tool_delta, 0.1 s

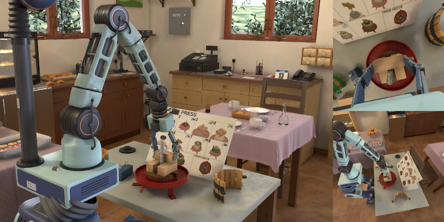R 2 530 1454, 14 97 18, 80 0 -60, 93. Base. Camera 674, 0 23 97, 100 -1 0

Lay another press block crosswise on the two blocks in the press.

R500500500500499500519 B500500500
